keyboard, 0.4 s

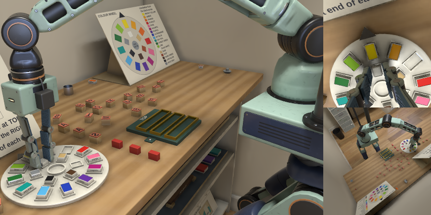R -274 400 637, 0 100 -1, 51 1 86, 24. Base. Camera 435, 0 40 92, 100 0 0

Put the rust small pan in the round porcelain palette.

> d3 r17 w6 x1
